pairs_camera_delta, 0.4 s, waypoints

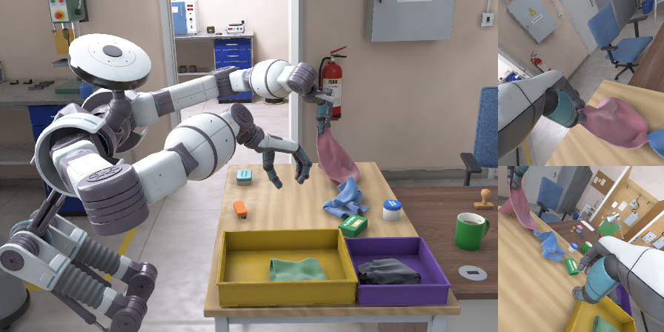R 115 38 1418, 23 89 40, 94 -31 12, 42, tips 21 27 153, 30 89 155, 6 89 154. L 280 -142 1832, 8 90 43, -54 40 -74, 0, tips 20 -47 154, 31 -64 155, 6 -64 154. Base. Camera 757, -3 -93 -37

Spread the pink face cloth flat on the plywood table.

R: position x=+0 y=+0 z=+0 thumb thumb_x=+0 thumb_y=+0 thumb_z=+0 index index_x=+0 index_y=+0 index_z=+0 middle middle_x=+0 middle_y=+0 middle_z=+0 | L: position x=-8 y=+1 z=-7 rotation rx=-0.1 ry=-3.9 rz=-1.6 thumb thumb_x=+5 thumb_y=-33 thumb_z=-14 index index_x=-2 index_y=+22 index_z=-10 middle middle_x=+1 middle_y=+10 middle_z=-5 | base forward=+0 left=+0 turn_left=+0.0
